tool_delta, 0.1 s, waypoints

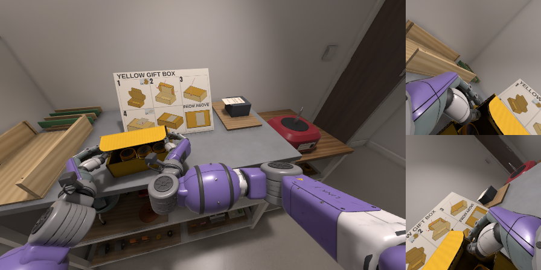R -122 309 383, -60 12 79, 80 0 60, 0, tips 15 39 124, 24 53 125, 6 53 125, -10 43 56. L -314 308 314, 24 17 95, 97 2 -25, 7, tips 15 -36 124, 25 -58 125, 5 -58 125, -10 -43 56. Base. Head -17 38. Camera 1272, 0 62 79, 100 0 0

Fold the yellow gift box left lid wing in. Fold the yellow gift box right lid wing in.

R497499501501498500500t500512496i499496499m501497499r500500500 L524466466484473519512t501507499i500492500m500491500r500502504 B499499501 E501500
